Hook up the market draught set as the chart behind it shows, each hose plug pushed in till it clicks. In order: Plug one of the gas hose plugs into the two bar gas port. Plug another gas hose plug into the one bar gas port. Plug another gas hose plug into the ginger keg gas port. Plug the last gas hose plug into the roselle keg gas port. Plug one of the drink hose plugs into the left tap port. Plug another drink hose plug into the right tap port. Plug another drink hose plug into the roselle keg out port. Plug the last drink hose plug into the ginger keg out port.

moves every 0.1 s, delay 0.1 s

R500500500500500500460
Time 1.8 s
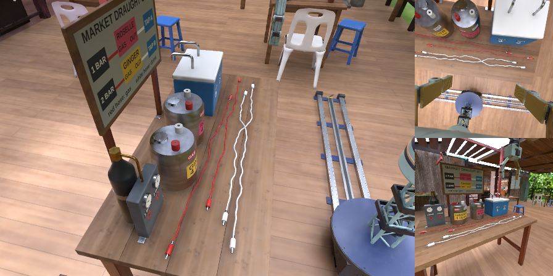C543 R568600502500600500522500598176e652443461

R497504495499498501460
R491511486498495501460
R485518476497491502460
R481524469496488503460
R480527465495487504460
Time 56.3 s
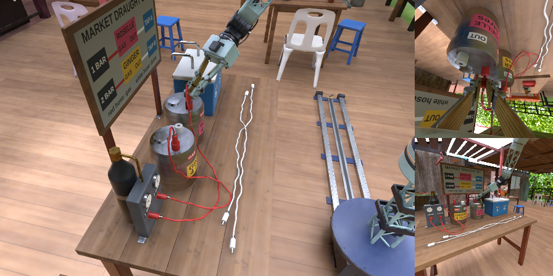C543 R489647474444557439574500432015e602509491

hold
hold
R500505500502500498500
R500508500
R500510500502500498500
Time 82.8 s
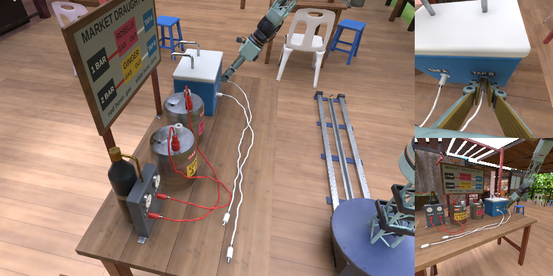C543 R528686572440580497518517597016e624520529

hold
R499500500500500500517
R499500500
hold
hold
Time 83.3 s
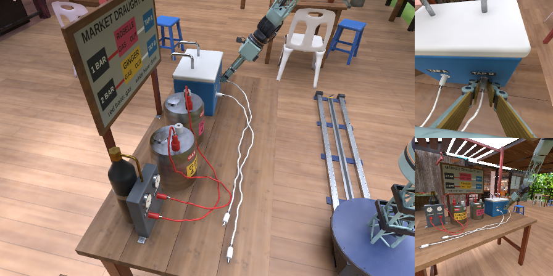C543 R528686572441581496518518597033e624520529

hold
hold
R505496500
R514489500
R523480495500498500500
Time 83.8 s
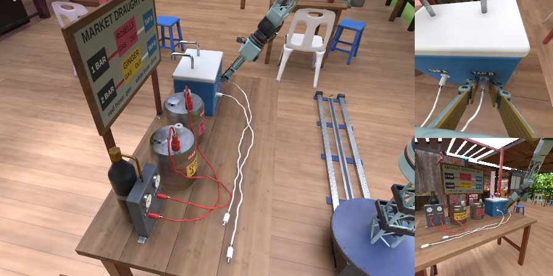C543 R529685572441580496518517597033e626517529

R528476487500495500500
R526477475499492500500
R519483460499488500500
R511489449498486500500
R506493445498486499500
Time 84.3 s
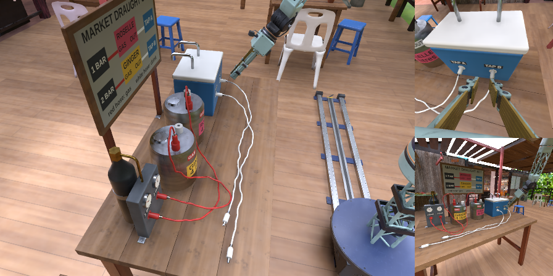C543 R542674559440579490505516599033e632502525

R503495445498486499500
R500497444498486500500
R499499444497487500500
R498500443497488500500
R497500444497488500500
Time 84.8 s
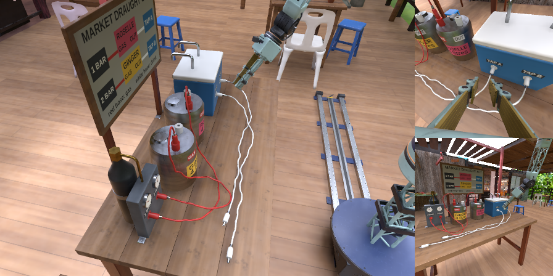C543 R543671529444579476483517597033e627497515

R496501444497488500500
R496501444498488501500
R497501444498488501500
R496501445498488501500
R496502445498489501500
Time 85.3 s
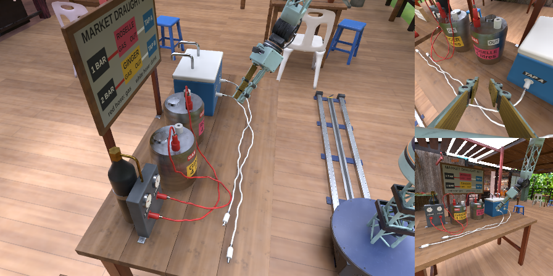C543 R541672499449578464463518591033e618495503

R496503445498489501500
R496503444498489501500
R496503445498489501500
R496502445498489501500
R496502445498490501500
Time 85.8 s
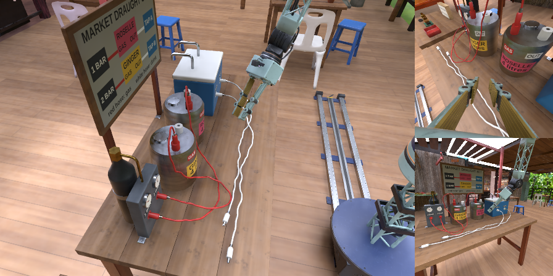C543 R539673469456577454446518582033e609496488

R496503446498490501500
R496503446498490502500
R495503446498490502500
R495503446499490502500
R495503446499490502500
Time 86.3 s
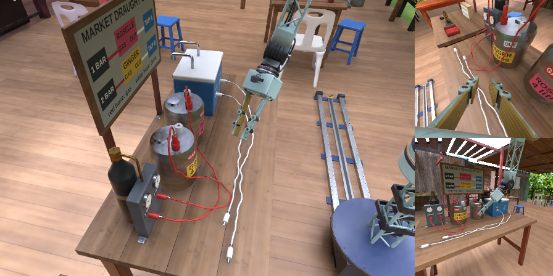C543 R536675435464575445430517569033e600498471

R496504446499490502500
R495504446499491503500
R495505446499491503500
R495505447499491503500
R494505447498491503500
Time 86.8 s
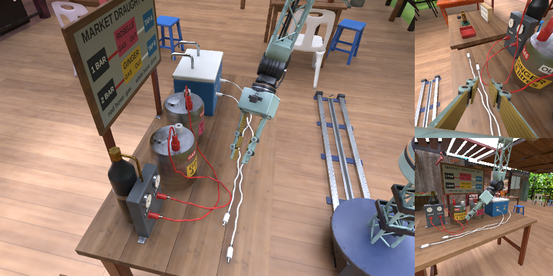C543 R534677409471574439419514557033e592502451

R493505447499491503500
R493507447499491503500
R492508447499491504500
R491509448499491504500
R491509448500491504500
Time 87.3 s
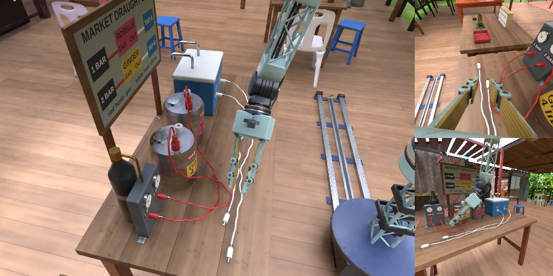C543 R530681379478572434409510541033e586509430

R491511449500491504500
R491513449499491505500
R491513454499492505500
R492513461500492505500
R494510472500494504500
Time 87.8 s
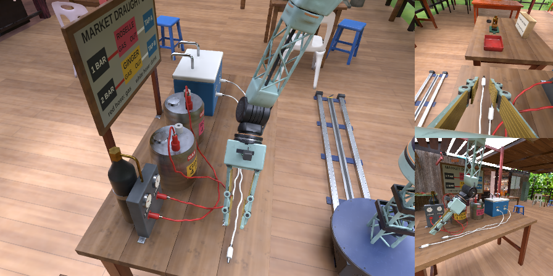C543 R525688350487571431402503522033e582519411

R496508483500496503500
R498504491
R499501497499500502500
hold
hold
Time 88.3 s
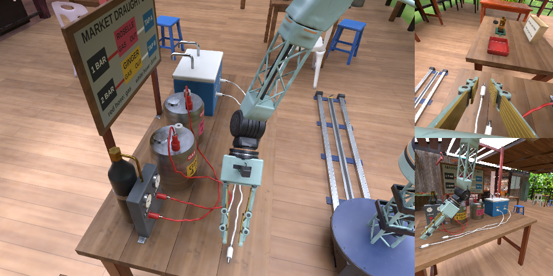C543 R524690345487571430402500518033e581522408

hold
R500511500500501500500
R499522499500503500500
R498530499500504500500
R499529500500503500500
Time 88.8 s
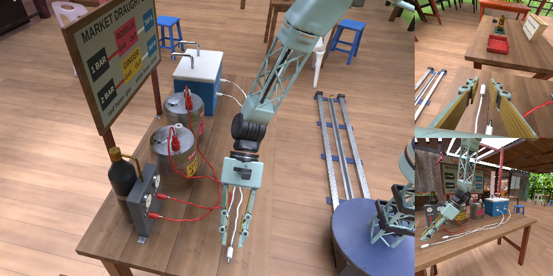C543 R524697344486571431402500520033e579529407

R500524500
R499516500
R500508500
R500504501
hold
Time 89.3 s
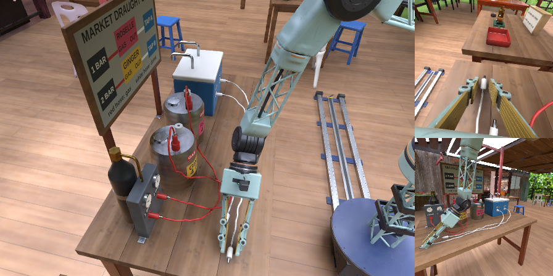C543 R524706344485571431402500522033e576536407

hold
hold
R500500499500501500466
hold
R500500500
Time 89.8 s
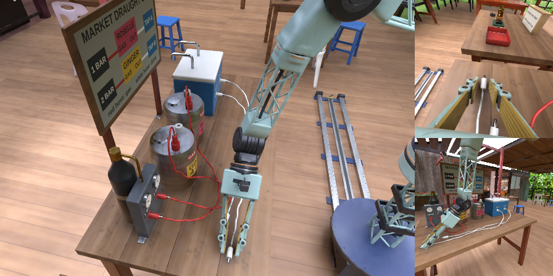C543 R524707344484571431403500523024e577536407

hold
hold
hold
hold
hold
R500489500
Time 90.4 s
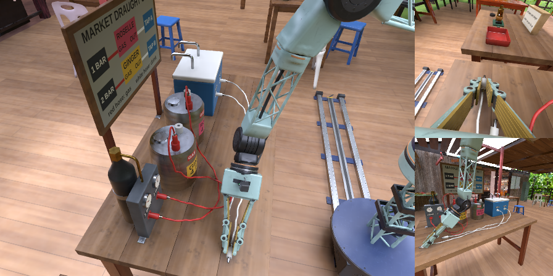C543 R524707344484571431403500523015e577536407

R500476501501499500500
R499465508503498499500
R497461515506497498500
R496461525509496496500
R494463533511496496500
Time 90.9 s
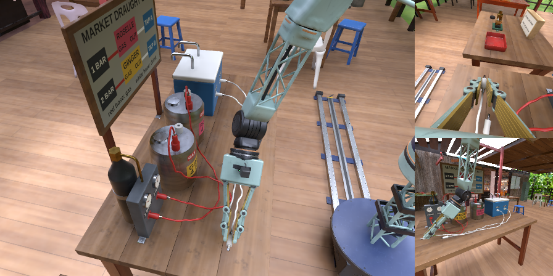C543 R522687353487577438402500520015e583517409

R493466538512496496500
R493468541512496496500
R492470543513497497500
R492472543513497497500
R493472543513497498500
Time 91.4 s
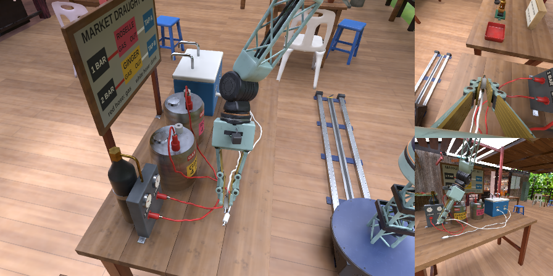C543 R518670375494589454401501514015e591500417

R492473545513498498500
R492475546513498498500
R492475546513498498500
R491475546514498498500
R491476546514498498500
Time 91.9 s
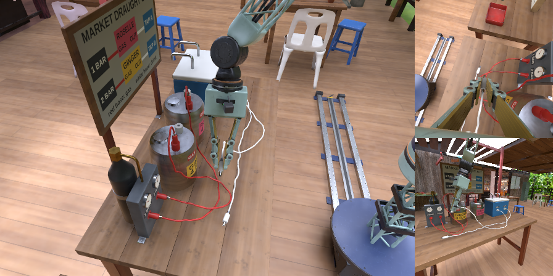C543 R515657398497596471401500511015e597489423

R490477546514498499500
R490477547514499499500
R490478547515499499500
R489479547515498499500
R490478547516499499500
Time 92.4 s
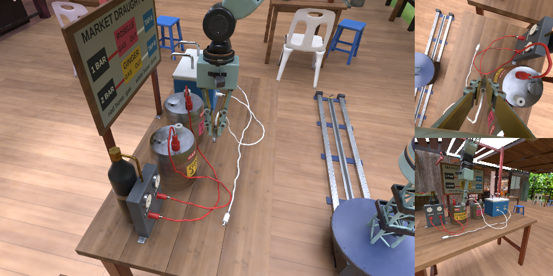C543 R509643426499600495400500507015e600484427

R489477548516499499500
R488479547516499499500
R488480548517499499500
R487481548517498500500
R486481548517498500500
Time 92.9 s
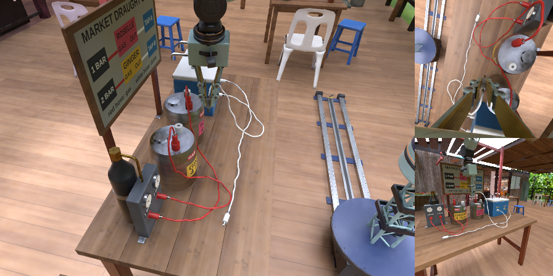C543 R503633449500598518400500505015e601484429

R484483548518499500500
R482486548519499500500
R478491547521498500500
R475498545521497500500
R472506538522497501500
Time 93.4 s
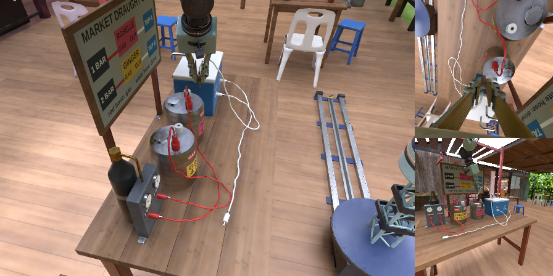C543 R493626474501589545400500501015e595493431

R471512532522496501500
R474515523520496502500
R480514516516497502500
R487510509512497502500
R493507505507498501500
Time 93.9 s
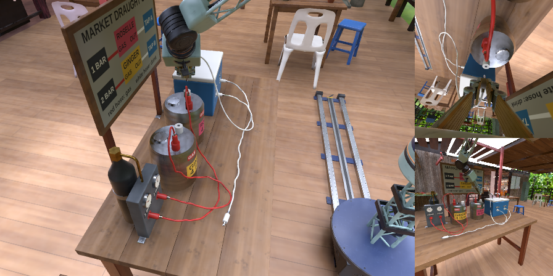C543 R481633486498572569400500497015e585511426

R497503502504498501500
hold
R500500500
hold
hold
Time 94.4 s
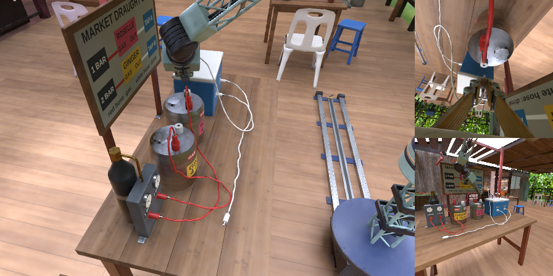C543 R480634487496571570400499495015e584512426

hold
hold
R502508500
R504516500
R504519500
R503515500
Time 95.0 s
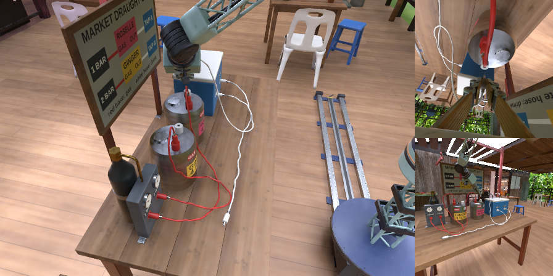C543 R482639487497571571400499496015e583514426

R501511500
R500510500
R500508500
R500506500
R500506500
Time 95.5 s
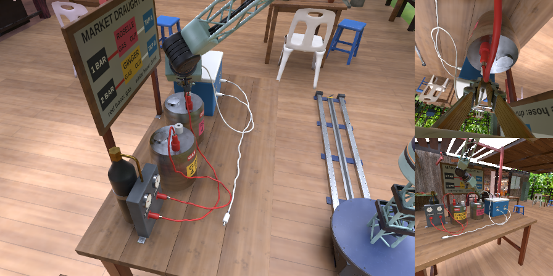C543 R482644487496571571400499496015e582517426

R500506500
R500506500
R500506500
R500506500
R500507500
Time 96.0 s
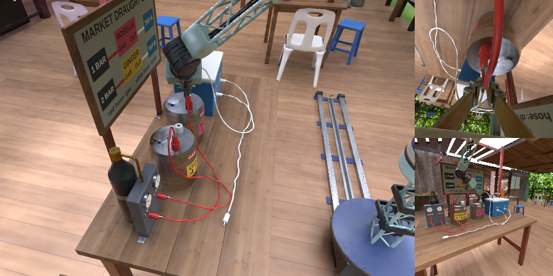C543 R482647487497571571400499496015e581519425

hold
hold
hold
R500505500498500499500
R500508500497500499500
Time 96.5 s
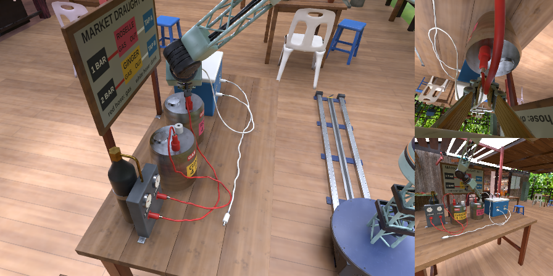C543 R482648487496571571400500495015e581520426

R500510500497500500500
R500512500497500500500
R500513500
R500510500
R500511500
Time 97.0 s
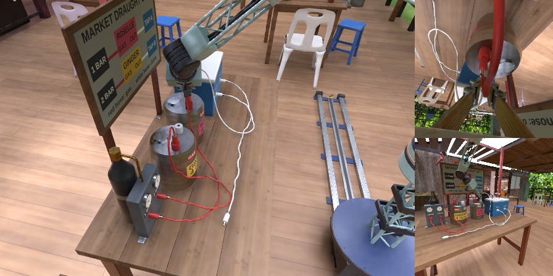C543 R482649487497571570400500496015e581521426

R500510500
R500506500499500500500
R500503500500500500500
R500502500
hold
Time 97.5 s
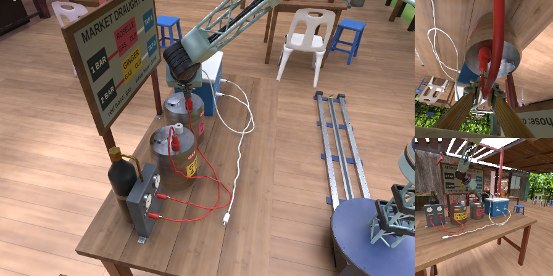C543 R482649487497570571400500496015e581521425

hold
R500502500499500500519
hold
hold
R500500500500500500500
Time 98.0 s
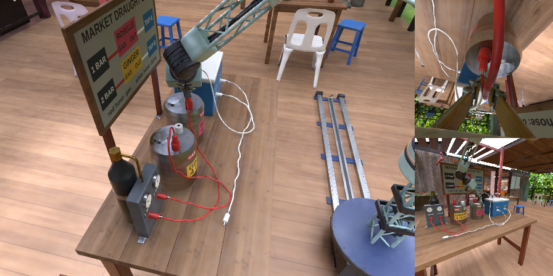C543 R482650487497571570400500496034e581521426

R500499500
hold
R500495497
R500486491
R502474486499501500500
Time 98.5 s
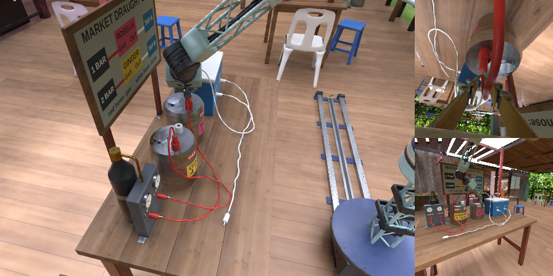C543 R482648486497571570400500496034e581519425

R504465484496501500500
R509463487492502501500
R518464491487505501500
R525470488483505501500
R530480480481505501500
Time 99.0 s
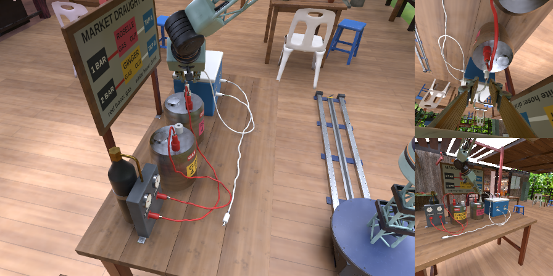C543 R487630479497580560400497500034e592497427

R531491470480505500500
R528502462480504499500
R525510456481503498500
R522515454481502498500
R518519454482502499500
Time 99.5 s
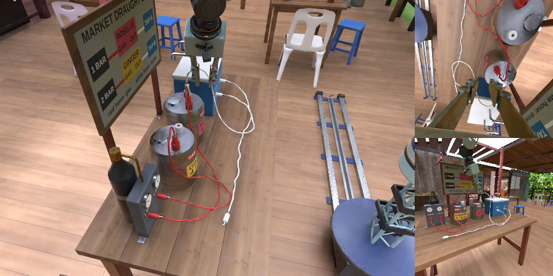C543 R503629459498595532400496507034e602482428

R517522454483502499500
R516522453483502500500
R515523454484502500500
R515523455484502500500
R513524454484501500500
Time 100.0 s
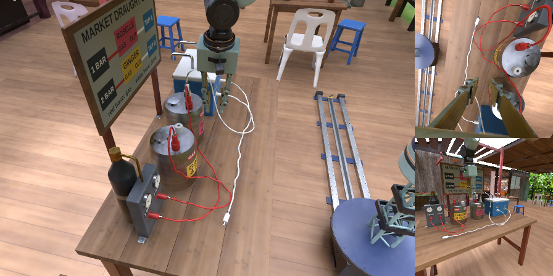C543 R512642432498600504401497511034e603480426

R513524455484501500500
R514525455485501500500
R513526455485502501500
R512526455485502501500
R512527456486502501500
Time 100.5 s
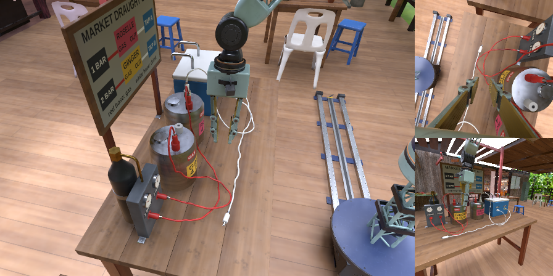C543 R519654409497599483401499514034e601484423

R511529456486502501500
R510530457486502502500
R508533460486502502500
R505536463486503502500
R502540467486504502500
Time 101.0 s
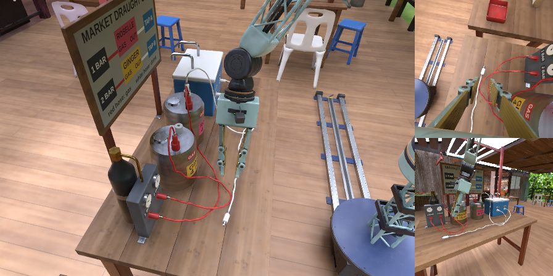C543 R524670386493593463402500518034e593495419

R499540474487504503500
R497536482488504504500
R497528490490504504500
R498519496492503503500
R499510499
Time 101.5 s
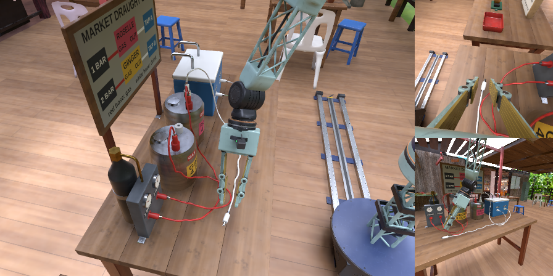C543 R523689375486583446403500525034e584512421

R499504500
hold
hold
hold
hold
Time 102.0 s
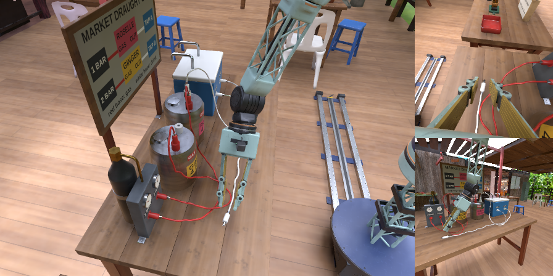C543 R523690375485582445403500525034e584513422

R499506495500503500491
R497514490500505500500
R497523490500506500500
R497527493500506500500
R499526496500504501500
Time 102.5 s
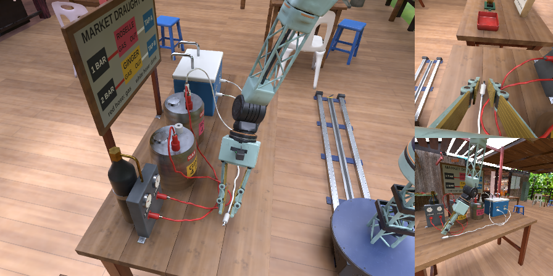C543 R522701371482582446406501534025e581520418

R499522498500502501500
R499515500
R500509500
R500504500
R500501500500500501539
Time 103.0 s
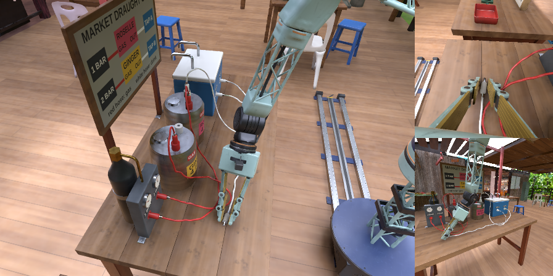C543 R522707371480582446406500535025e579526418

hold
hold
hold
hold
hold
hold
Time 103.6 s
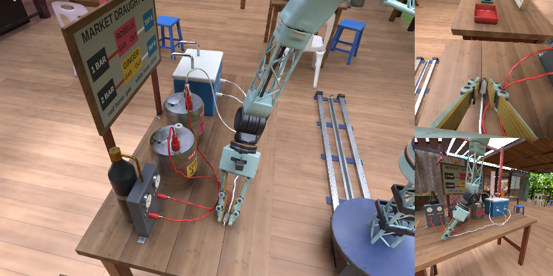C543 R521707371480582446406500535031e579526418

hold
hold
hold
hold
R498500500
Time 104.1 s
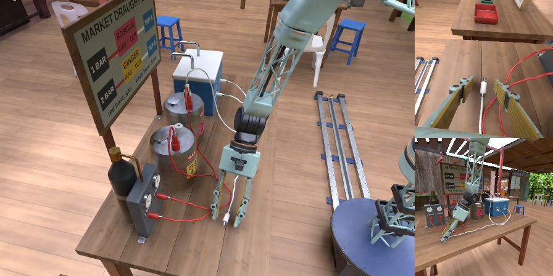C543 R521707371480582446406500535064e579526418

R497498501500500500470
R497487501
R499475502
R502467504
R505468505
